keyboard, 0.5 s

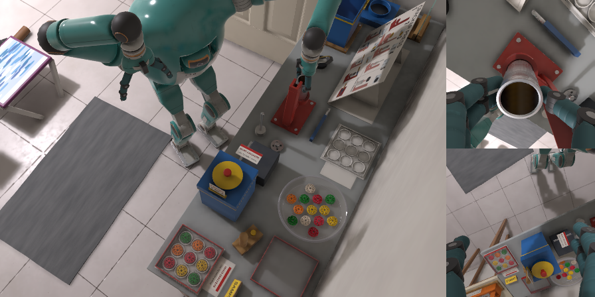R -249 993 695, 0 100 0, 82 0 57, 126, tips 0 -75 146, 12 74 147, -12 74 147. L 262 1263 881, 0 100 -1, 7 0 -100, 42, tips 0 30 145, 12 -29 146, -12 -29 146. Base. Camera 1440, -2 90 44, 100 2 0

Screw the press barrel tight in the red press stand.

L> q17 z8 thumb 0 18 4 index 0 -16 2 middle 0 -16 3
